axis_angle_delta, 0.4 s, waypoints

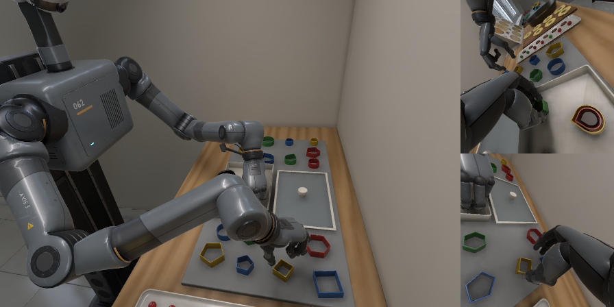R 660 -198 86, 1 -1 -100, 76 65 0, 47, tips 17 15 124, 26 79 125, 6 78 125, -13 40 66. L 554 4 43, 0 0 -100, -29 96 0, 23, tips 16 -25 123, 25 -66 124, 6 -64 125, -14 -43 56. Base. Camera 671 -593 606, -23 82 -53, 97 22 -9

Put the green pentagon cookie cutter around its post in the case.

right position: -0.1 0.0 0.0; rotation: 0.28 0.69 0.67 0.5; gripper: 4.7; thumb: 0.0 0.0 0.0; index: 0.0 0.0 0.0; middle: 0.0 0.0 0.0; ring: 0.0 0.0 0.0
left position: 0.0 0.0 -0.3; rotation: -0.49 -0.81 0.32 0.1; gripper: 0.9; thumb: 0.0 -0.3 0.0; index: 0.0 0.1 0.0; middle: 0.0 0.2 0.0; ring: 0.0 0.0 0.0
base: 0.0 0.0 0.1
